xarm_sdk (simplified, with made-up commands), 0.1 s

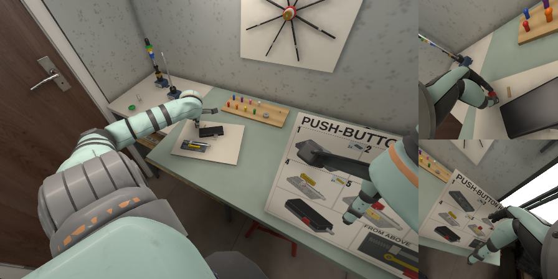R 342 31 294, 0 0 -100, 100 0 0, 81, tips 13 -10 103, 18 89 104, 3 90 105. L 390 579 26, 0 0 -100, -41 -91 0, 6, tips 13 -25 105, 13 -50 106, 5 -37 62. Camera 119 66 566, 35 56 -75, 77 -63 -11
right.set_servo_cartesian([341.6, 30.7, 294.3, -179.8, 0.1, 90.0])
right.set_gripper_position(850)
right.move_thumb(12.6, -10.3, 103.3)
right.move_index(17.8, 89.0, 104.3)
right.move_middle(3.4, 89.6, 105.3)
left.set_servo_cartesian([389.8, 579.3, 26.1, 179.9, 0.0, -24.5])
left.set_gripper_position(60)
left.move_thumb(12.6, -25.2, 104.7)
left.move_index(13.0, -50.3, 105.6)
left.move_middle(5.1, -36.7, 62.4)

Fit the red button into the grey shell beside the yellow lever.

right.set_servo_cartesian([341.8, 30.8, 294.2, -179.9, 0.0, 90.0])
left.set_servo_cartesian([390.1, 579.4, 28.0, 179.9, 0.0, -24.5])
left.set_gripper_position(0)
left.move_thumb(13.6, -36.2, 100.7)
left.move_index(14.9, -40.7, 102.3)
left.move_middle(5.1, -36.6, 59.6)
